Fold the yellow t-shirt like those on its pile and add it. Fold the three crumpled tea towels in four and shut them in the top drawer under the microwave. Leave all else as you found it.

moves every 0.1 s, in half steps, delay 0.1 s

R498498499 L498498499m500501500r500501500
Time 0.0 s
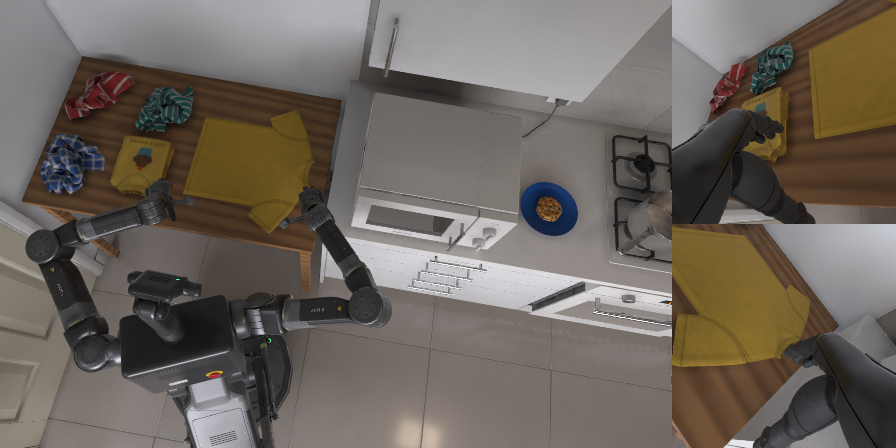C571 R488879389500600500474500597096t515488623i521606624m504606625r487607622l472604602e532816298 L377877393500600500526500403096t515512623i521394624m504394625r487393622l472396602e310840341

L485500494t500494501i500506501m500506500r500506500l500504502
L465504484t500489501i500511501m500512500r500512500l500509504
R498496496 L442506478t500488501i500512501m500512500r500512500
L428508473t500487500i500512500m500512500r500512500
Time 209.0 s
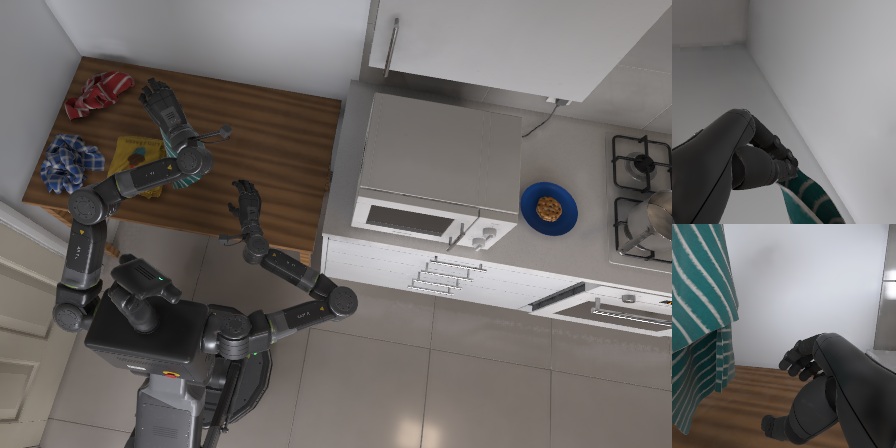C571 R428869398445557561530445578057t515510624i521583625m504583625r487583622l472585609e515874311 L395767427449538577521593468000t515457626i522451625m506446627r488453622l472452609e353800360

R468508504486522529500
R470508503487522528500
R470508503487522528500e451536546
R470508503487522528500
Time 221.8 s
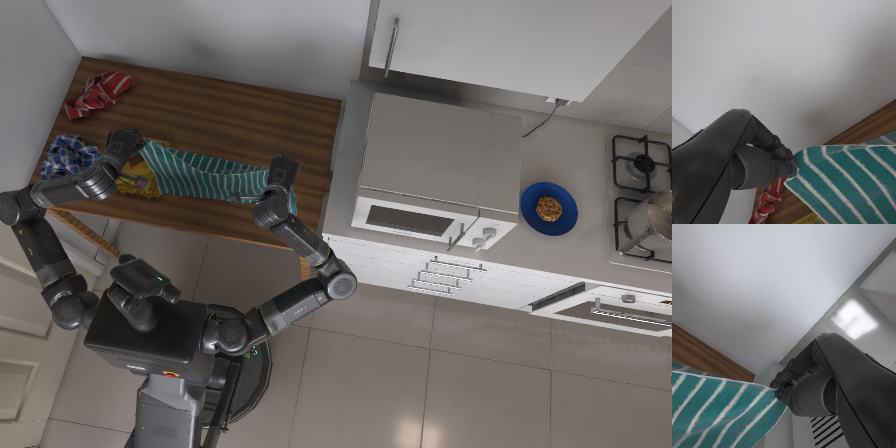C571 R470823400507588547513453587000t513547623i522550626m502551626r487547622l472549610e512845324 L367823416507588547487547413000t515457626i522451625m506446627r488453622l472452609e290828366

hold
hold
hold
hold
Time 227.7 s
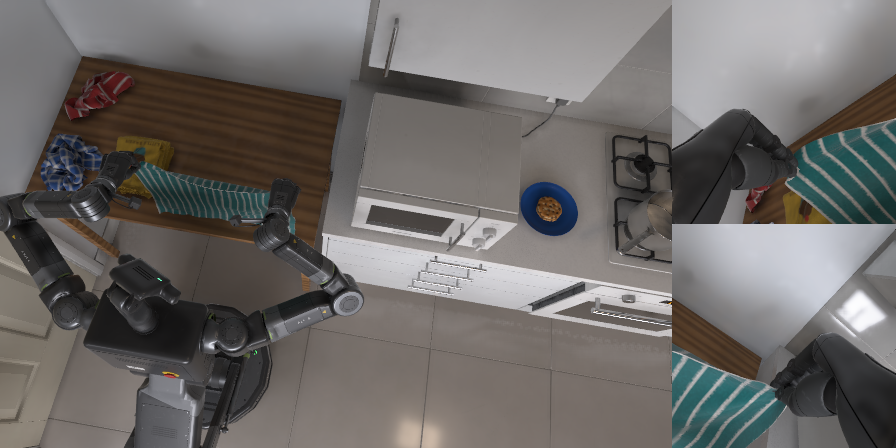C571 R471830385506591542514458590000t513547623i522550626m502551626r487547622l472549610e518847313 L363830401506591542486542410000t515457626i522451625m506446627r488453622l472452609e284830363

hold
hold
hold
hold
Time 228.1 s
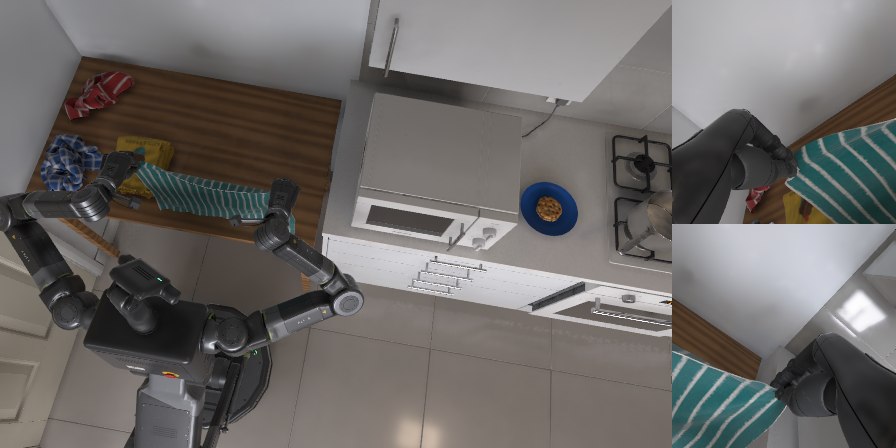C571 R471830385506591542514458590000t513547623i522550626m502551626r487547622l472549610e518847313 L363830401506591542486542410000t515457626i522451625m506446627r488453622l472452609e284830363

hold
hold
hold
hold
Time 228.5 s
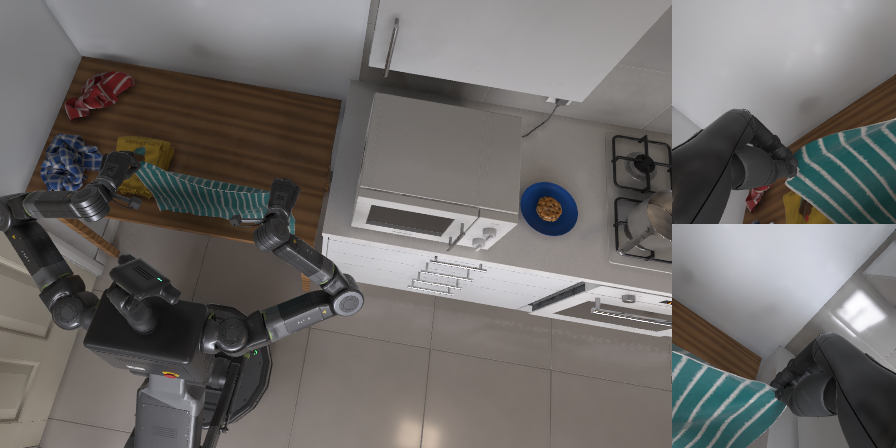C571 R471830385506591542514458590000t513547623i522550626m502551626r487547622l472549610e518847313 L363830401506591542486542410000t515457626i522451625m506446627r488453622l472452609e284830363

hold
hold
hold
hold
hold
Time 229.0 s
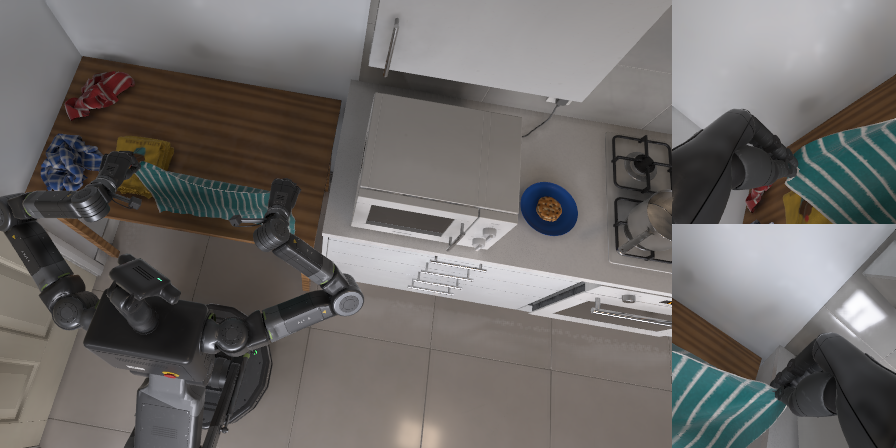C571 R471830385506591542514458590000t513547623i522550626m502551626r487547622l472549610e518847313 L363830401506591542486542410000t515457626i522451625m506446627r488453622l472452609e284830363

hold
hold
hold
hold
R501508506 L499510504
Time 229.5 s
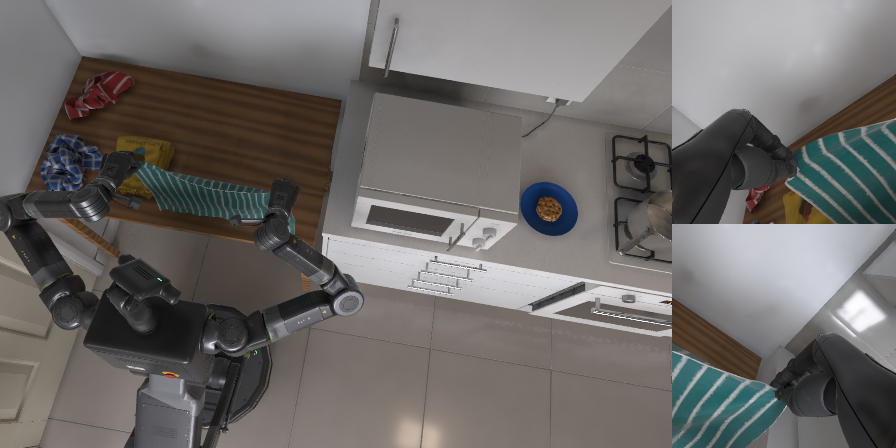C571 R471830385506591542514458590000t513547623i522550626m502551626r487547622l472549610e518847313 L363830401506591542486542410000t515457626i522451625m506446627r488453622l472452609e284830363

R503520512 L498522513
R504530518 L499530519
R503532522 L501530523
R504532525 L502532524
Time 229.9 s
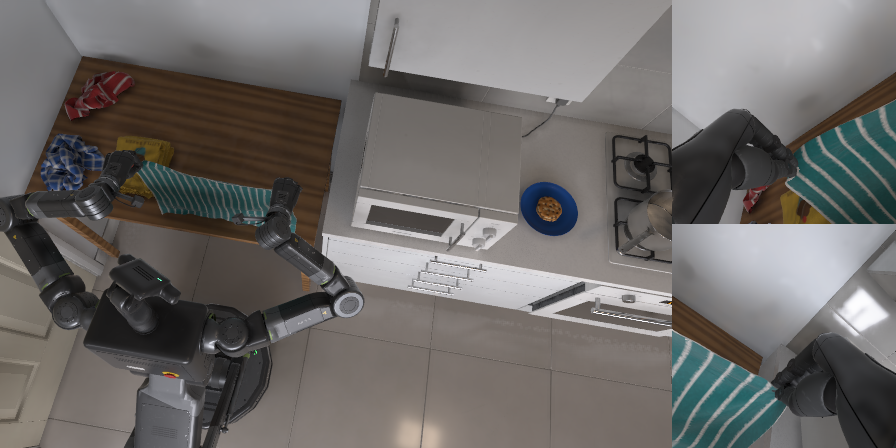C571 R472835388506591542514458590000t513547623i522550626m502551626r487547622l472549610e518849312 L363835404506591542486542410000t515457626i522451625m506446627r488453622l472452609e284832363

R504534528 L502534528
R505536531 L504536532
R504538535e501514498 L504538535e498520503
R504538538 L504538538503500500500
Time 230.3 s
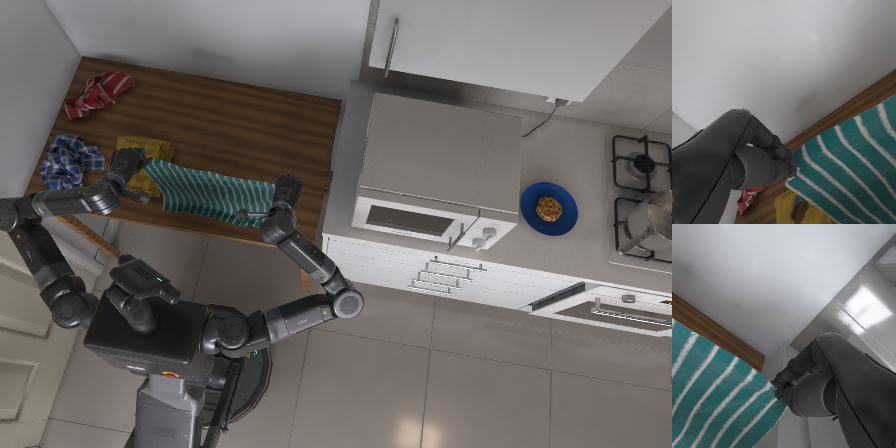C571 R473843395506591542514458590000t513547623i522550626m502551626r487547622l472549610e518853312 L364843411506591542486542410000t515457625i522451625m506446627r488453622l472452609e283837364

R505536541503500500500 L504538542
R504538545 L504538545
R506540546 L506540546
R506540549 L506542549
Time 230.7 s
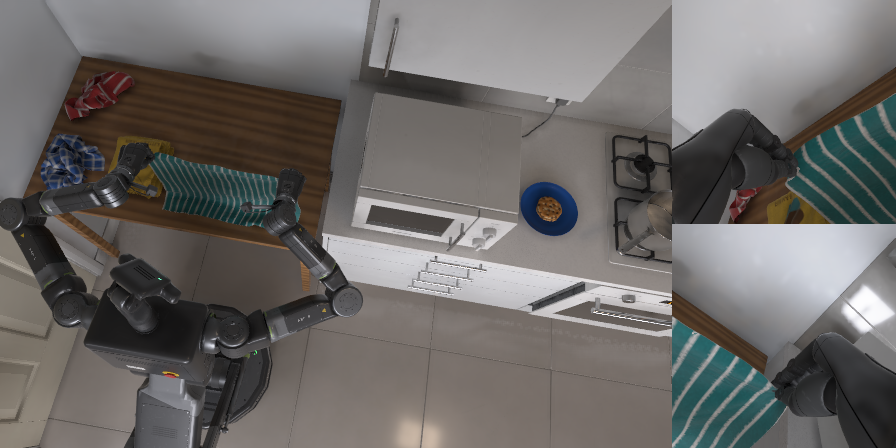C571 R474851404506590542513457589000t513547623i522550626m502551626r487547622l472549610e518857313 L365851420506590543486543411000t515457625i522451625m506446627r488453622l472452609e284842365

R506540549503500500500 L508542550
R506544549 L506542549503500500500
R508544550 L506542549e510520507
R508546550503500500500 L506544549503500500500e510520507
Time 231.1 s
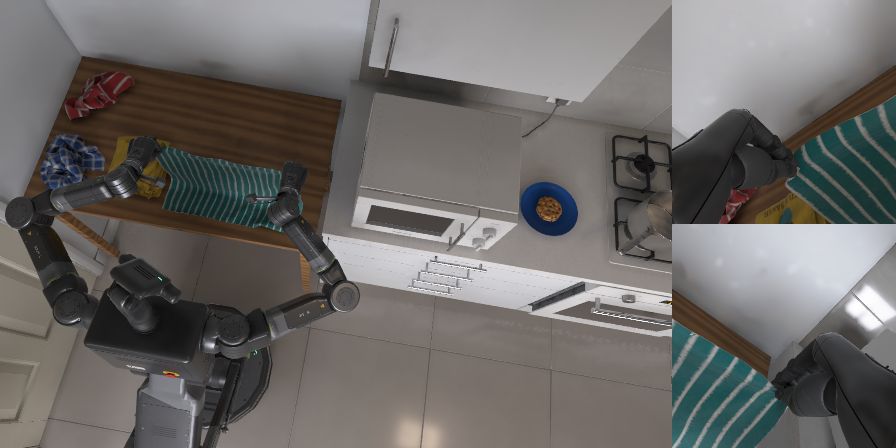C571 R476861415506590543513456589000t513547623i522550626m502551626r487547622l472549610e516861316 L367860431506590543486544411000t515457625i522451625m506446627r488453622l472452609e286847367

R508544550 L507546552503500500500e511524508
R508546550 L507548552503500500500e517528510
R507546552503500500500 L507548552e517526510
R505546551504500498500 L506546549504500498500e520526510
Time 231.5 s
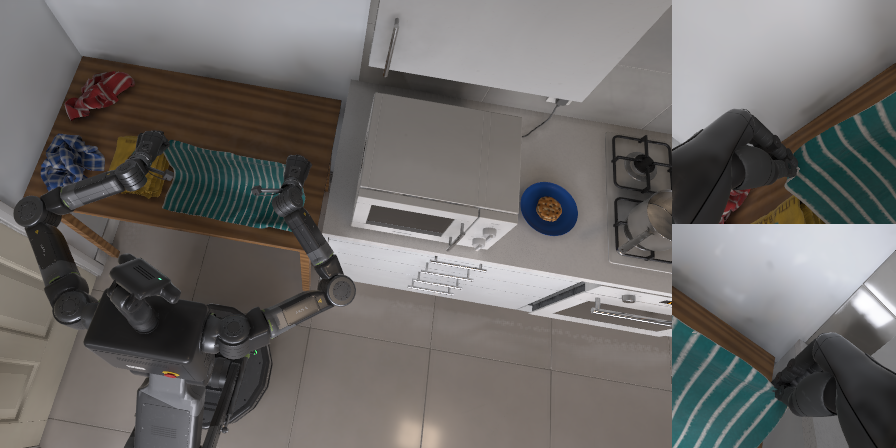C571 R478871426506590544513456589000t513547623i522550626m502551626r487547622l472549610e513866320 L369871442506589544486545412000t515457625i522451625m506446627r488453622l472452609e289852369

R505546551 L505546551e522526511
R508542550 L507544552e526524512
R508544550503500500500 L507546552503500500500e528524513
R508542550 L508542550e529522511
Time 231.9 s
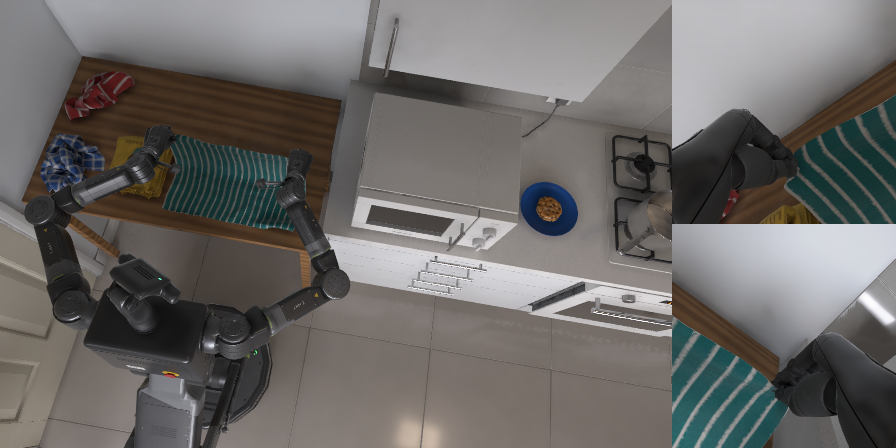C571 R479881437507589545513454588000t513547623i522550626m502551626r487547622l472549610e509870325 L370881453507589545487546412000t515457625i522451625m506446627r488453622l472452609e293857371

R508542550503502500500 L506540549503500500500e531520512
R506536549 L506536549
R506536549503500500500 L506536549503500500500
R506532549 L506534549
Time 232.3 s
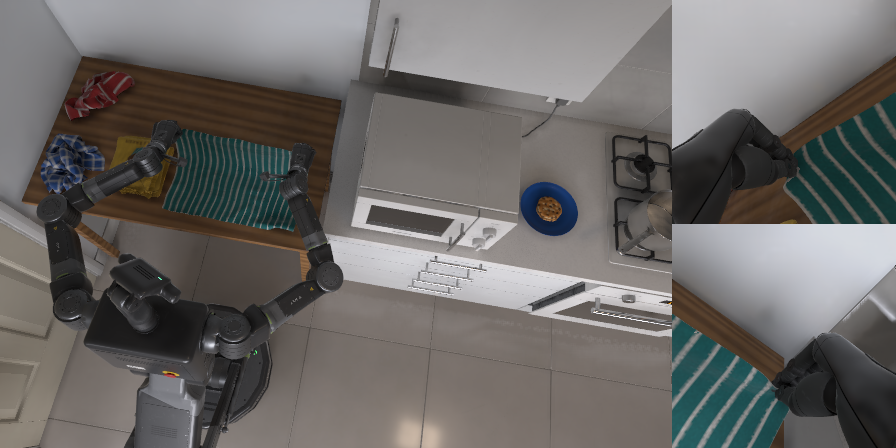C571 R481890448507588546513453587000t513547623i522550626m502551626r487547622l472549610e504874331 L372889464507588546487547413000t515457625i522451625m506446627r488453622l472452609e299861374

R506532549503500500500 L507532548503500500500
R506530546504500498500 L505530544
R507528542 L504530542503500500500
R506526539503500500500 L504528542
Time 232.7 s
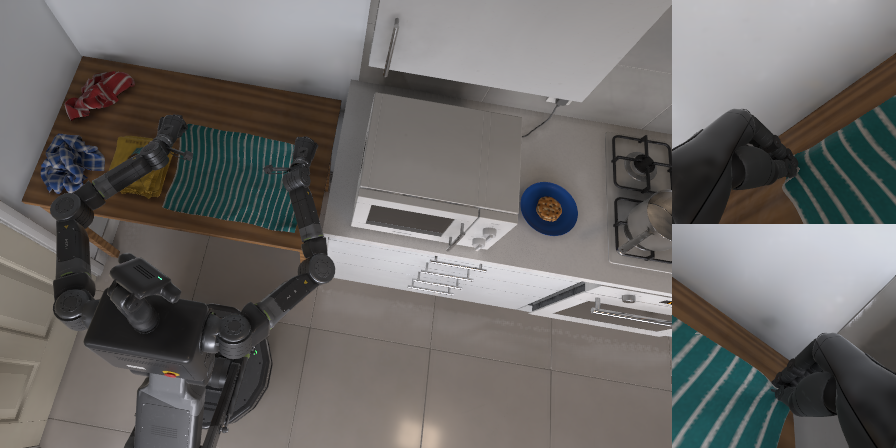C571 R483897458507588547513452587000t513547623i522550626m502551626r487547622l472549610e497876337 L374897474507588547486548413000t515457625i522451625m506446627r488453622l472452609e307865376

R506524539 L505524541504498498500
R504522538503502500500 L506522536
R504520535 L505520534503500500500e544502507
R503516530503500500500 L503516530
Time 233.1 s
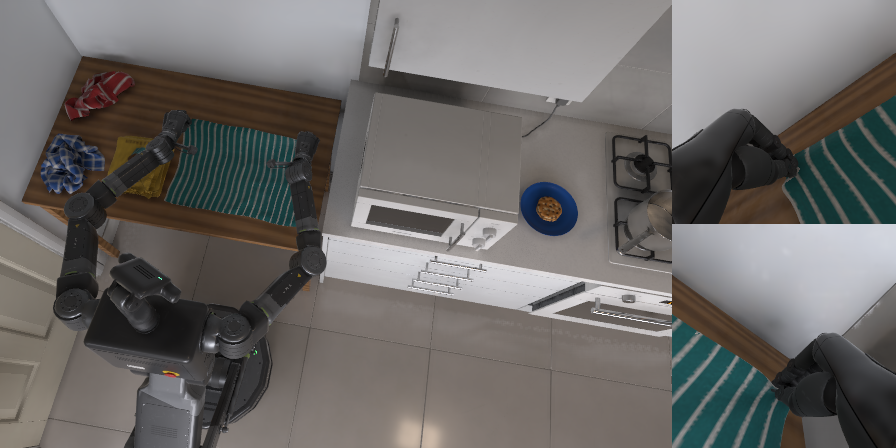C571 R484903467507587548513451586000t513547623i522550626m502551626r487547622l472549610e490877343 L375903483508587549487549414000t515457625i522451625m506446627r488453622l472452609e315867378

R502512524 L502512524
R501506513 L501508513
R500502503
hold
